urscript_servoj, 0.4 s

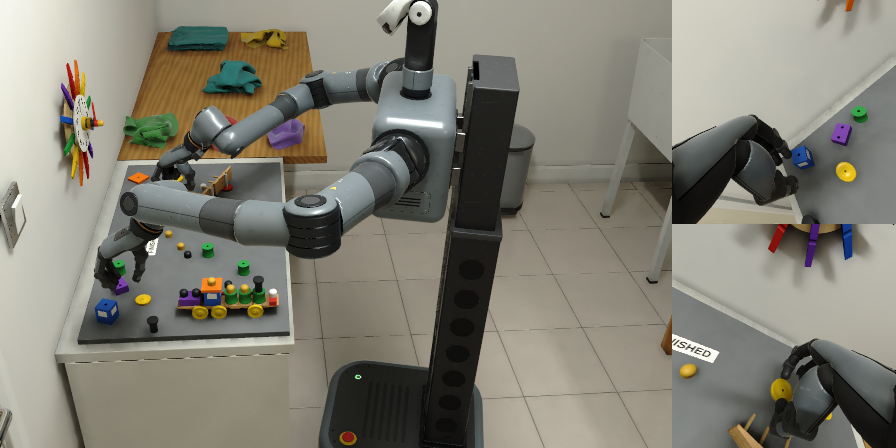R joints 56 45 -65 100 34 -74 73, 647 -88 76, 0 0 -100, 100 -7 0, 15, tips 17 24 108, 26 67 109, 6 44 68, -13 41 61. L joints 58 89 -62 96 -106 52 -140, 601 353 134, -1 0 -100, -98 -19 1, 25, tips 17 -26 123, 25 -67 125, 6 -67 124, -14 -67 121. Torso joints 613. Base. Camera 28 1480 1073, 10 -83 -55, -99 -14 3
servoj([0.9794, 0.7841, -1.1269, 1.7471, 0.5923, -1.2835, 1.2823]) # right
rq_move(215) # right
set_thumb([0.017, 0.024, 0.108]) # right
set_index([0.026, 0.067, 0.109]) # right
set_middle([0.006, 0.044, 0.068]) # right
set_ring([-0.013, 0.041, 0.061]) # right
servoj([1.0159, 1.5599, -1.0908, 1.6719, -1.8565, 0.9015, -2.4399]) # left
rq_move(190) # left
set_thumb([0.017, -0.026, 0.123]) # left
set_index([0.025, -0.067, 0.125]) # left
set_middle([0.006, -0.067, 0.124]) # left
set_ring([-0.014, -0.067, 0.121]) # left
set_torso([0.613])
set_base([0.000, 0.000, 0.0000])

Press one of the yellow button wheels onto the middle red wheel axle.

servoj([0.8547, 1.1029, -1.0786, 2.1007, 0.6695, -1.1643, 1.1462]) # right
rq_move(254) # right
set_thumb([0.019, 0.034, 0.104]) # right
set_index([0.025, 0.055, 0.105]) # right
set_middle([0.006, 0.045, 0.064]) # right
set_ring([-0.013, 0.043, 0.058]) # right
servoj([1.0166, 1.5616, -1.0900, 1.6717, -1.8548, 0.9024, -2.4418]) # left
set_torso([0.612])
set_base([0.000, 0.000, 0.0003])
